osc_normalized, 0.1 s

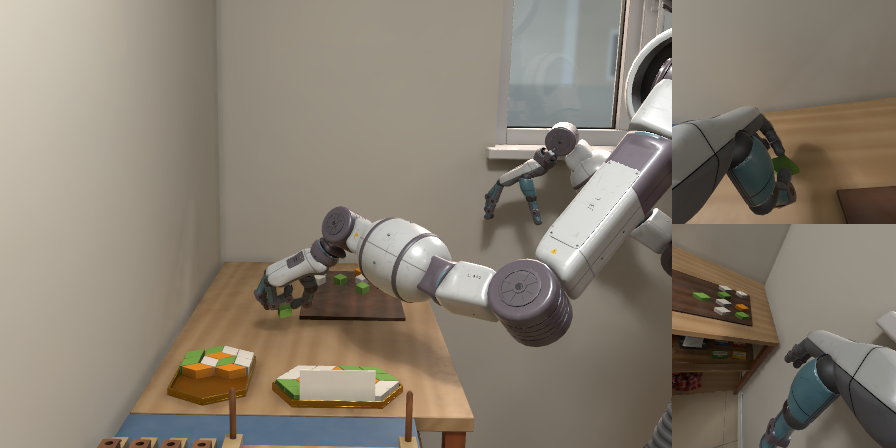R 528 -315 1003, 0 0 -100, 100 0 0, 119, tips 21 -14 152, 30 130 154, 6 130 155. L 770 413 874, 28 -25 -93, -66 -75 0, 12, tips 24 -34 134, 27 -78 136, 9 -56 79. Base. Camera -196 1636 1384, 55 -81 -20, -83 -56 1

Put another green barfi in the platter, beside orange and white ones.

[0.000, 0.000, 0.000, 0.000, 0.000, 0.000, -1.00, 0.000, 0.000, 0.000, 0.000, 0.000, 0.000, 0.000, 0.000, 0.000, -0.065, 0.175, -0.003, 0.010, -0.013, -0.051, 1.00, 0.000, 0.000, 0.000, 0.000, 0.000, 0.000, 0.000, 0.000, 0.000, 0.000, 0.000, 0.000]
